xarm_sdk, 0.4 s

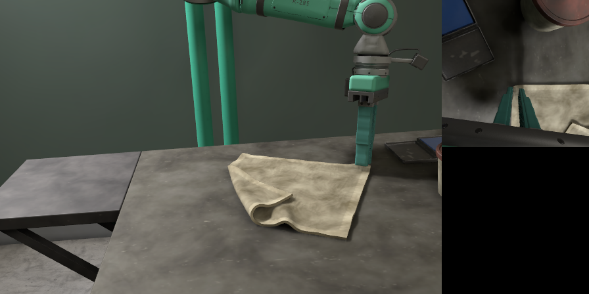R 336 -373 24, 4 -17 -99, 22 -96 17, 14. Camera 734 -1176 389, -66 66 -35, 73 68 -7
arm.set_servo_cartesian([336.3, -373.4, 23.7, 170.1, 0.1, 12.8])
arm.set_gripper_position(94)

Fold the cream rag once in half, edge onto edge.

arm.set_servo_cartesian([329.6, -398.0, 71.3, 171.8, -1.4, 3.5])
arm.set_gripper_position(141)
